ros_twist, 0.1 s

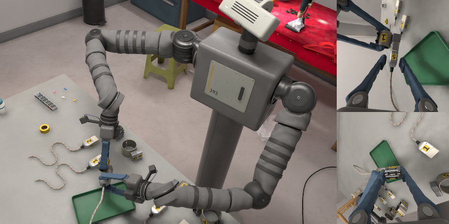R 511 -254 918, 38 18 -91, -72 -56 -41, 40. L 562 -197 894, 17 -91 -38, 1 39 -92, 40. Camera 1060 340 1956, -62 -38 -69, -59 80 8

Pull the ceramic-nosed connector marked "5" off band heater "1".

right_twist: {linear: {x: 0.000, y: 0.000, z: 0.000}, angular: {x: 0.00, y: 0.00, z: 0.00}}
right_gripper: {position: 0.001}
left_twist: {linear: {x: 0.001, y: -0.006, z: 0.001}, angular: {x: 0.00, y: 0.00, z: 0.00}}
left_gripper: {position: 0.000}
